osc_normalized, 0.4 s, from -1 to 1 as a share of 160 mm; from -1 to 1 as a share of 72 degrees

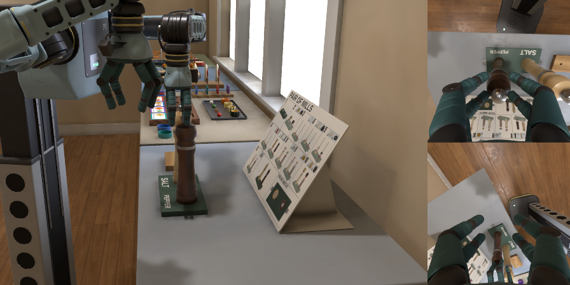R 314 -361 342, 0 0 -100, -98 21 0, 48, tips 18 -32 131, 19 32 131, -19 32 131, -19 -32 131. L 360 -117 246, 0 0 -100, -27 96 0, 31, tips 19 24 131, 19 -24 131, -19 -24 131, -19 24 131. Base. Camera 572 -1211 542, -10 95 -31, 99 11 1

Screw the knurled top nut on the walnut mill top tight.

[0.000, 0.000, 0.000, 0.000, 0.000, 0.000, 0.14, 0.000, 0.000, 0.000, 0.000, 0.000, 0.000, 0.000, 0.000, 0.000, 0.000, 0.000, 0.000, 0.053, -0.060, -0.001, 0.002, 0.001, 0.550, 0.43, 0.000, 0.000, 0.000, 0.000, 0.000, 0.000, 0.000, 0.000, 0.000, 0.000, 0.000, 0.000, 0.000, 0.000, 0.000]
